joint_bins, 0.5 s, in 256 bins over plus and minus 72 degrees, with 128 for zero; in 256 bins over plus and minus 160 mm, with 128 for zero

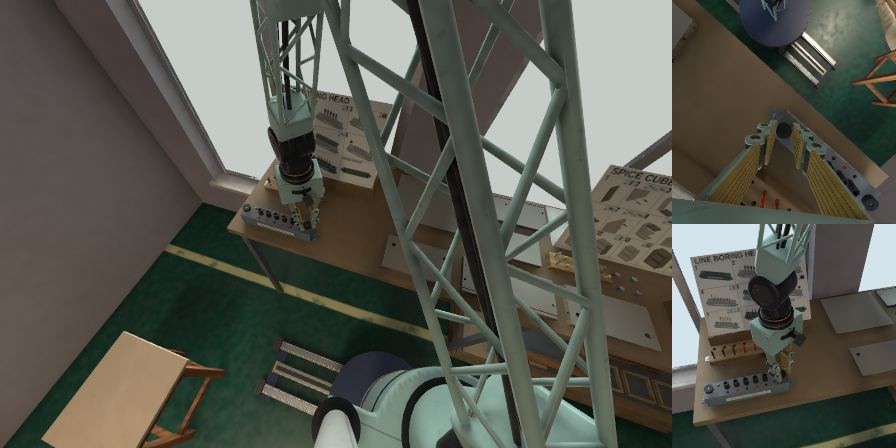R joints -49 40 123 0 17 -165, 446 480 87, 0 0 -100, -56 83 0, 28. Torso joints 225. Base. Camera 46 233 781, 52 18 -84, 33 -94 0

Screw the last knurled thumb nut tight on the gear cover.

128 128 128 129 128 200 1 128 128 128 128
